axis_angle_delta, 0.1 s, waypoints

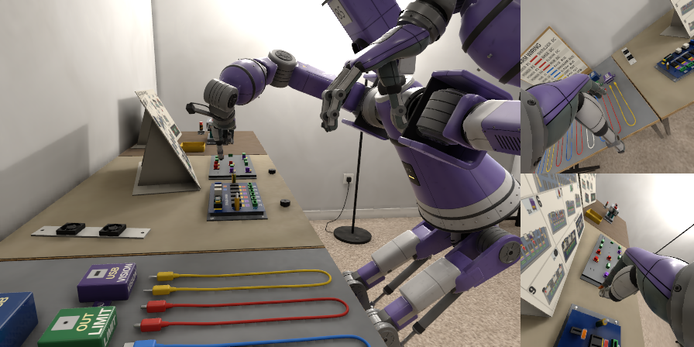R 567 -162 100, -1 -12 -99, -11 -99 12, 0, tips 15 35 125, 17 51 125, 7 45 63, -11 43 55. L 348 367 259, 0 0 -100, -100 0 0, 96, tips 15 12 123, 21 -106 124, 4 -106 125, -13 -107 122. Base. Camera 567 865 317, -11 -96 -26, -99 11 1

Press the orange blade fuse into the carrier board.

right position: 0.9 5.7 -2.3; rotation: 0.76 0.51 0.41 0.5; thumb: 0.2 1.3 -0.4; index: 0.1 -0.6 -0.3; middle: 0.0 0.0 0.0; ring: 0.0 0.0 0.0
left position: 0.0 0.0 0.0; rotation: -0.26 -0.31 -0.91 0.6; thumb: 0.0 0.0 0.0; middle: 0.0 0.0 0.0
base: 0.0 0.0 0.0
